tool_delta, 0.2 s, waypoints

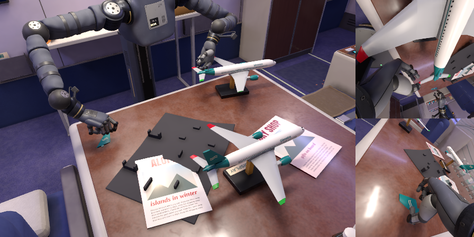R -340 689 789, 5 100 0, 100 -5 5, 29, tips 16 16 107, 16 77 108, 6 43 74, -10 40 66, -21 39 60. L 67 585 1135, -64 9 -76, -8 -100 -5, 12, tips 15 -34 125, 24 -60 126, 6 -60 125, -10 -40 66, -21 -39 60. Base. Camera 1444, -4 62 78, 100 7 0

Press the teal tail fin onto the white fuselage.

R498496502500500500501t500499500i500500500m500500501r500500500l500500500 L500500500500500500501t501500499i500500500m500500500r500499498l500500500
